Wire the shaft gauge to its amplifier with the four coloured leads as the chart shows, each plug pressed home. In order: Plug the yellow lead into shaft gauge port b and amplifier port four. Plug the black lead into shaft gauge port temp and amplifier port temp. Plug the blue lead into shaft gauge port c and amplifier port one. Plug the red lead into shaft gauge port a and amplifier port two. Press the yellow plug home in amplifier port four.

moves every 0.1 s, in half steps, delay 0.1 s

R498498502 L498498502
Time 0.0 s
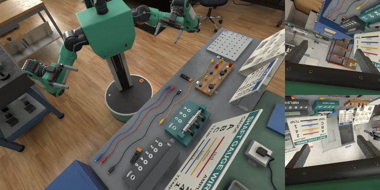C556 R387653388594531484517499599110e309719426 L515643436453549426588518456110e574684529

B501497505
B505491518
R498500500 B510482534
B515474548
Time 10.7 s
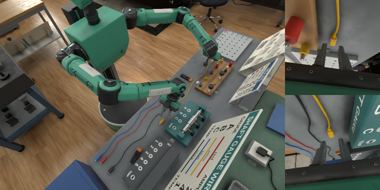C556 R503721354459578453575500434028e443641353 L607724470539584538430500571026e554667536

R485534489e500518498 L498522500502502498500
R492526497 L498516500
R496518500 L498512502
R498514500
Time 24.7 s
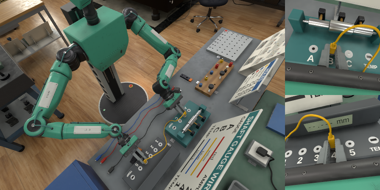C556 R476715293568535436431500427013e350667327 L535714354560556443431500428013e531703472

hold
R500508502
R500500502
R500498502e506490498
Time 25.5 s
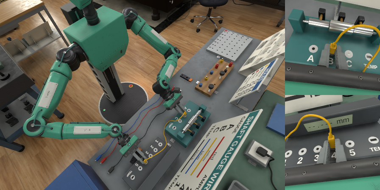C556 R476715293567537436431500427013e350665327 L535714354560556443431500428013e531703472

hold
L500500502
hold
R500498504
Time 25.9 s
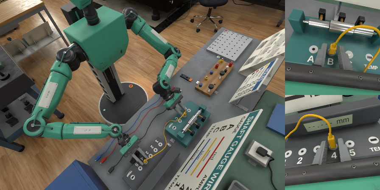C556 R476716293567537436431500427026e350665327 L536714354560556443431500428026e531703472

hold
R496496504 L498496504
R485490515 L487486515
R470482530 L474474528
R455474545500498504500 L461464541502502500500
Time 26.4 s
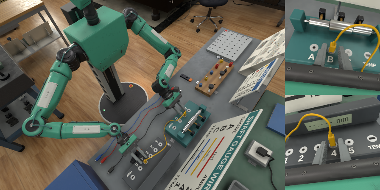C556 R474714295567537436431500427026e349665327 L533712355560556443431500428026e531703472

R447470550499496508500 L455458547508504499500e510488505
R455474539497490518500 L461464545518510499500e516478501
R464480527498486528500 L471474540526516500500e518474499
R471484518500484532500 L478484536530518502500
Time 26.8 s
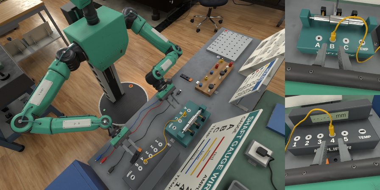C556 R464709303567543439436492424026e338660329 L525704365557561445426507433026e533701474

R473486514500484532500 L484486529530520502500
R477490510498484532500 L488490525530520502500
R480494503498484532500 L494494524532518502500
R482498501498484532500e502472498 L498500522532518502500e506486494
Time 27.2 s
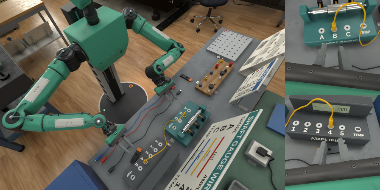C556 R458707306561559447450478417026e334653331 L521702371548574452417520448026e537695473

R482498499498484532500 L500500522530520502500e512474495
R482498499500482532500 L498502522530520502500
R482500497500482532500 L501500520530518502500
R484500495498484530500 L501504520530518502500
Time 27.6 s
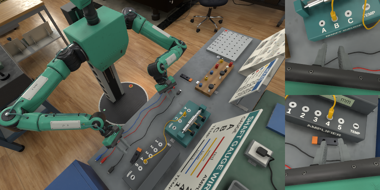C556 R454707305551573455468467411026e334648331 L521702375541584464410529467026e539689472

R484500495498484532500 L503504520530518500500e514462493
R484502495498484532500 L505504520530518500500e518448493
R483502493498484532506 L505502520530518502506e518444493
R483502493498484532500 L505504520530518502500e516444493
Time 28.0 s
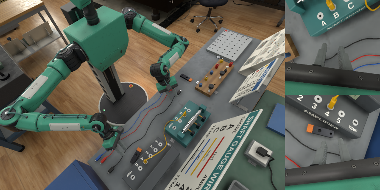C556 R450708303540582459486461409026e336645329 L522703378537590477407534485026e542681470

R485502491498484532500 L505504520528518502500e511446491
R483502491498484532500 L505502520530520502500e507450489
R483500493498484532500 L505502520530520502500e505448488
R481502491498484532500 L503504520530518502500e503450488
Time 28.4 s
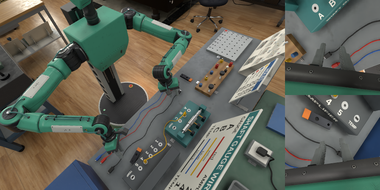C556 R447709301523590463509460409032e342642328 L523705382534594493406534507032e545669468

R483502491498484530500 L505504520528518502500e499454484
R483502491498484532500 L505506520530518502500e497456484
R483502491496484532500 L505506520530518502500e492456478
R483502493496484532500 L505506518528518502500e490454477
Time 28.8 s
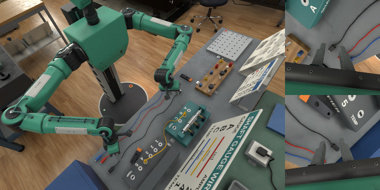C556 R442710298503593464532465412032e348639326 L524707386533594513409528531032e545658465

R483502491498484532500 L505508518530520502500e488456477
R483502491498484532500 L505510520530520500500e486466475
R483504493498484532500e524490496 L505512520528518500500e484470475
R484506495498484532500e540494495 L503520520530518502500e482472473
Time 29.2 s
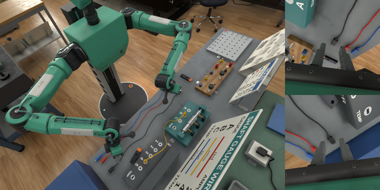C556 R439711296485591462551474418032e355637325 L525709390536589528415518550032e543649461

R483508493498486532500 L503522518528518502500e478478467
R486512495498484532500 L501522514526518500500e476478468
R484516497498484532500 L501520514522514500500e476484468
R486514497498484528500 L501514512518510501500e480484477
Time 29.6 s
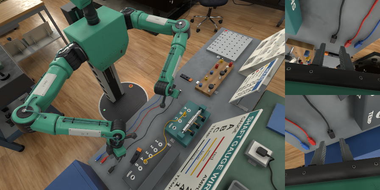C556 R435714294469585458566488426032e363636324 L526715393540582541423505564032e538643455

R488510499498486524500 L501508508512508501500e485488483
R492506499497492518500 L500504506
R494504500499494512500
R498502502500496506500
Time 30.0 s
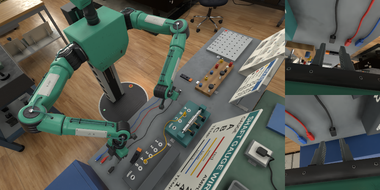C556 R433716293459579454573499432032e369636324 L526717394542579546426500567032e536640451

hold
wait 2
L500498502
R494504496 L505502508e498498496
R487516483 L513512519e500484502
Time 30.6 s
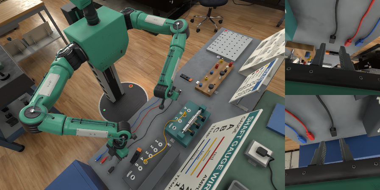C556 R433717293458578454574500433032e370636324 L526717394541579546426500567032e536640452

R480528473498498500500 L522520529e507484512
R478536469 L529524536
R483536479 L526528534
R491530491 L522530529
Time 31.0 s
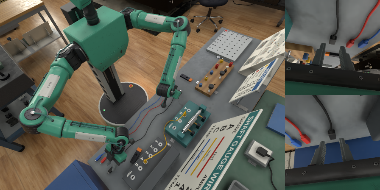C556 R429723287458578453575500433032e368639323 L531721399542579546426500567032e538638455

R498524500 L513530519
R500516502 L505524508
R500508502 L500518502
L500514502
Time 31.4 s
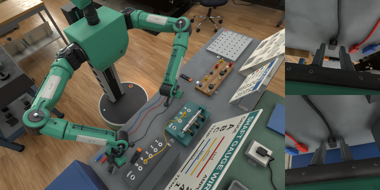C556 R428729286458578453575500433032e368642323 L534727403541579546426500567032e540641457

R500504502 L500510502
hold
hold
R500504502502500500468 L500506502498498500468
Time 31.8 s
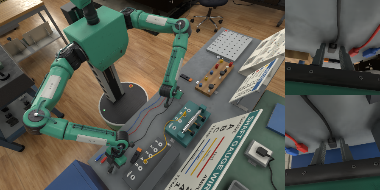C556 R428729286458578453575500433032e369642323 L534729403542579546426500567032e540642457

hold
hold
hold
hold
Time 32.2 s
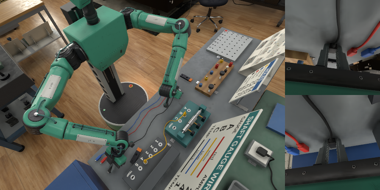C556 R428729286458578453575501433017e369642323 L533729404541579546425500567017e540643457

hold
R502492500 L504494500
R502472500498500496500 L504474498
R500448502499504490500e480476503 L498450496492496501500e505466512
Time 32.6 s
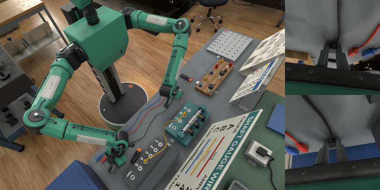C556 R428728286458578453575500433017e369642323 L534728403541579546425500567017e540643457

R501432508501512482500 L488434495482488499500e507460518
R503430510500518476500 L483432491476482498500e510464523
R507434508502522472500 L485438483472480500500e508466522
R508448505502522472500 L486450477470480500500e507476520
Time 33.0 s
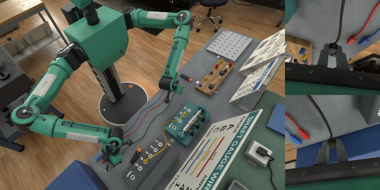C556 R429714287466584457567489426017e361637324 L532715401538585538419510558017e542634461

R512462503502520472500 L484462471470480498500
R514472503502520472500 L484476469472480498500
R514478503502520470500 L484480465472480500500
R514484501500522470500 L483484463470480500500
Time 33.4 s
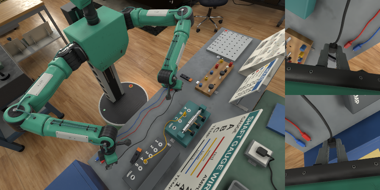C556 R431707287477590463552479417017e354635325 L529708394534590526412521544017e543630464

R514488501500522472500 L484488465470480498500
R516488503502520470500 L483490463470480498500
R518490503502520470500 L483492461470480498500e495500492
R516492501502520470500 L483494459470482498500e495500492
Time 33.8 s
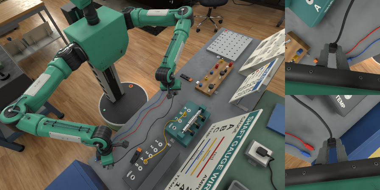C556 R435704287494594466529469409017e348637326 L524705384532595508407530521017e543630465

R518492499500520470500 L485494459470482500500
R518492499500520472500 L485496461470480500500
R518494501502520472500 L485496461470480498500
R518494501502520470500 L483496459470480498500
